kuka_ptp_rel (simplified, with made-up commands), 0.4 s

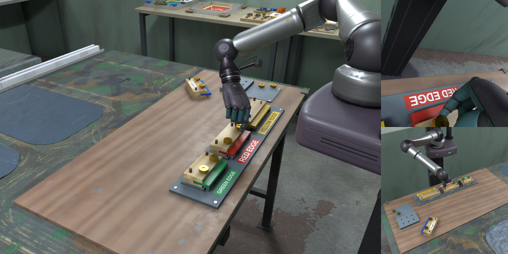R joints 57 85 66 99 128 -79 64, 391 -32 61, 0 -1 -100, -82 57 0, 10, tips 15 29 124, 16 63 125, 6 45 62, -10 43 56, -22 42 51. Torso joints 777. Base. Camera -96 808 602, 55 -67 -50, -77 -64 1

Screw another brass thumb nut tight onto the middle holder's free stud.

PTP_REL {A1 0.01, A2 -0.05, A3 0.05, A4 0.19, A5 -0.25, A6 -0.19, A7 -0.73}
GRIP(0.0)
SET_thumb({thumb_x -3.0, thumb_y -16.6, thumb_z 5.5})
SET_index({index_x -2.5, index_y 16.1, index_z 5.8})
